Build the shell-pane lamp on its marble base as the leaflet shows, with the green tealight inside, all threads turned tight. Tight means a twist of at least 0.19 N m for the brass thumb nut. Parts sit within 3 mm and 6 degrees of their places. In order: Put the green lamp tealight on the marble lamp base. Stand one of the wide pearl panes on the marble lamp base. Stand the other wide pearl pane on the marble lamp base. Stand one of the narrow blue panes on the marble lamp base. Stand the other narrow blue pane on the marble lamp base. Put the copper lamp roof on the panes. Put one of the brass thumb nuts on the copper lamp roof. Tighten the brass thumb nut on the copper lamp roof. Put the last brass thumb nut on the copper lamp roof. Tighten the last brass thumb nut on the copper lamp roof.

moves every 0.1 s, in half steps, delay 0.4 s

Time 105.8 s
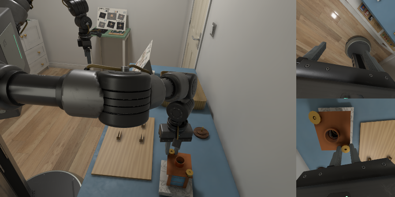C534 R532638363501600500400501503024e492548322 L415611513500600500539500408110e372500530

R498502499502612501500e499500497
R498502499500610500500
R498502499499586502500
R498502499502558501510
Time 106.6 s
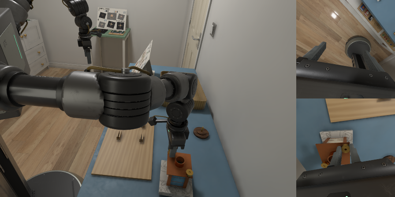C534 R531638363500600500502500600024e492549322 L415611513500600500539500408110e371500530

R500500500500394500500
R500498500500390500500e499476509
R500498500500392500500
R499500502500392500500
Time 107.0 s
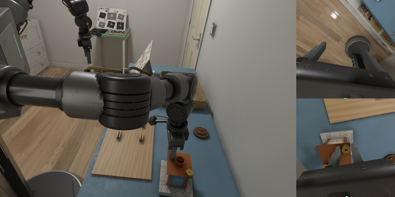C534 R531638363500600500493500600031e492548321 L415611513500600500539500408110e372500530

R498500499500392500500
R501500498500392500500
R500500500500392500500e500500500
R500500500500392500500
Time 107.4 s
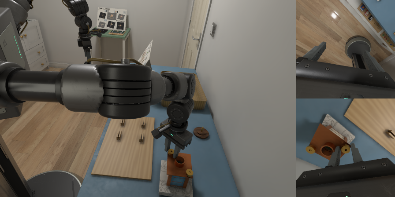C534 R531638363500600500424500565031e491544323 L415611513500600500539500408110e372500530

R500500500500392500500e499500497
R500498500501392498500e499500497
R500500500501392498500e500506496
R500500500500392500500
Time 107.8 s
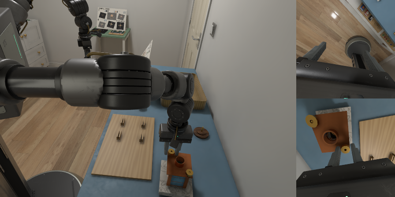C534 R531638363500600500400500491031e491542324 L415611513500600500539500408110e371500530

R498500499498392499500e501500503
R500500500498392499500e499500497
R500500500500392500500
R500500500500392500500e499500497
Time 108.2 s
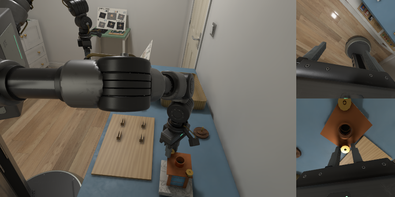C534 R531638363500600501437500423031e491543324 L415611513500600500539500408110e371500530

R500498500500392500500
R500500500500392500500e500506496
R500498500500390500500
R498502499500392500500e499500497
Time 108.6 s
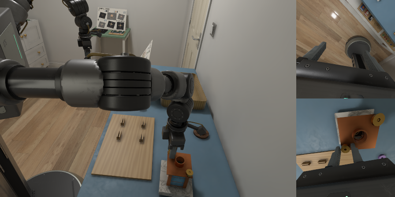C534 R531638363500600500511500401031e491542324 L415611513500600500539500408110e372500530

R500500500500392500500
R500500500500392500500e500500500
R500498500500392500500e500506496
R498500499500394500500
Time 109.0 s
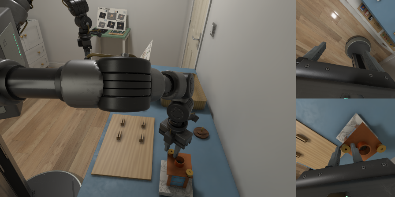C534 R531638363500600500579500438031e491542324 L415611513500600500539500408110e372500530

R500500500500416500500
R500500500500442500500
R500498500500470500500
hold
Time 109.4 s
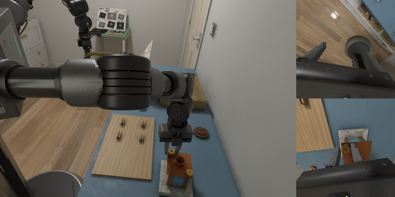C534 R531638363500600500599500513031e491542324 L415611513500600500539500408110e371500530

R500500500
hold
hold
hold
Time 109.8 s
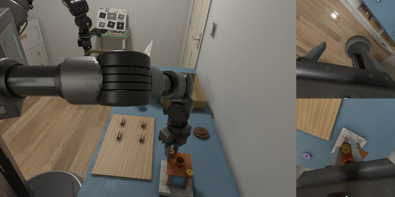C534 R531638363500600500583500556031e491540325 L415611513500600500539500408110e371500530

R500498500500512500487
R500498500500530500500
R500498500500562500500
R498500499500590500500
R498500499500606500500
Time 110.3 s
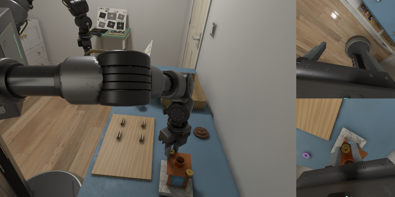C534 R531638363500600500583500556031e491540325 L415611513500600500539500408110e371500530

R498500499500608500492
R498500499500610500500
R498500499500608500500
R498500499500610500500e500508496
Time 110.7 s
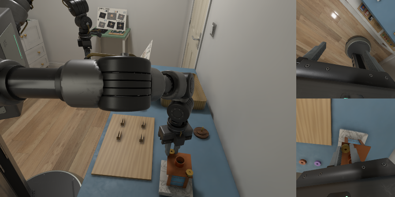C534 R532638363500600500598500518024e491543323 L415611513500600500539500408110e371500530

R498500499502610501500
R498500499500608500500e500498500
R498500499500610500500
R498498499500608500500e500498500
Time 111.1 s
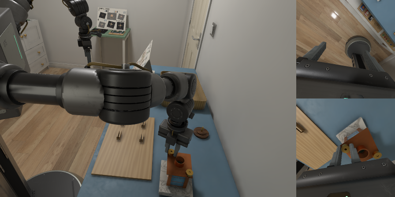C534 R532638363500600500581500442024e492547322 L415611513500600500539500408110e371500530

R498498499502610501500e499494502
R498498499502610501500e500494504
R498498499500608500500
R498498499500608500500e500498500
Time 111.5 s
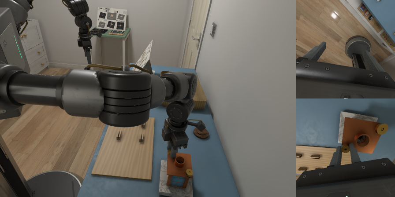C534 R532638363500600500515500401024e492548322 L415611513500600500539500408110e371500530

R498498499500610500500e500494504
R498498499500610500500e500496504
R498498499500608500500e500496500
R498498499500608500500e500496500
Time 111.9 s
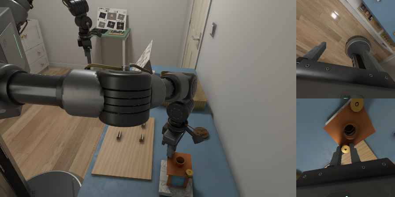C534 R532638363500600500439500421024e492548322 L415611513500600500539500408110e372499530

R498498499500610500500e500498500
R498498499500610500500e500504500
R498498499500610500500e500502500
R498498499502608501500e499498497
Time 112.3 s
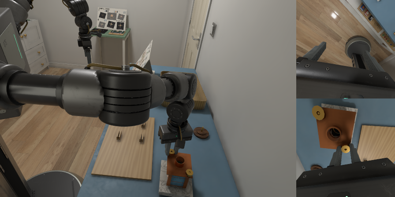C534 R532638363500600500401500488024e492547322 L415611513500600500539500408110e372500530

R498498499500608500500e500498500
R498498499500610500500e500500500
R498498499500604500500
R498498499500582500500
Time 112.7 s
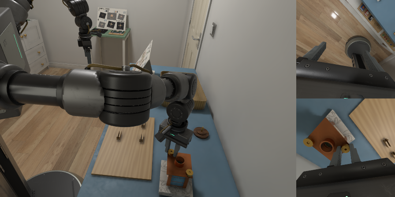C534 R531638363500600500423500564024e492548322 L415611513500600500539500408110e372500530

R498498499500556500510
R498498499500520500507
R498498499500482500500
R500498500500440500500e500482504
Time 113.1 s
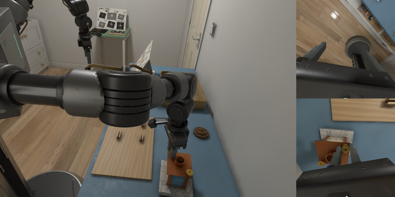C534 R531638363500600500491500600024e492548322 L415611513500600500539500408110e372500530

R500500500500410500500
R500500500500396500500
R499500502500394500500
R499500502500392500500e499478509
